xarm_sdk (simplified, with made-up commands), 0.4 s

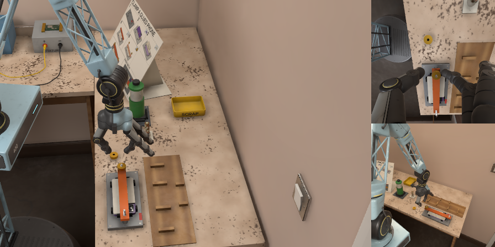R 475 59 962, 0 0 -100, 99 14 0, 40, tips 0 -32 175, 30 112 167, 0 31 178, -30 114 166. Camera 750 -1173 2114, -3 77 -64, 100 7 4
arm.set_servo_cartesian([474.5, 58.9, 962.3, 179.8, 0.2, 97.9])
arm.set_gripper_position(222)
arm.move_thumb(0.0, -32.4, 175.3)
arm.move_index(30.3, 112.3, 167.2)
arm.move_middle(0.0, 30.7, 177.7)
arm.move_ring(-30.3, 114.1, 166.0)

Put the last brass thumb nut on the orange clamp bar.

arm.set_servo_cartesian([446.1, 118.6, 948.5, 180.1, 0.0, 135.3])
arm.set_gripper_position(233)
arm.move_thumb(0.0, -33.7, 175.2)
arm.move_index(30.3, 124.8, 157.4)
arm.move_middle(0.0, 30.8, 177.8)
arm.move_ring(-30.3, 124.0, 157.1)
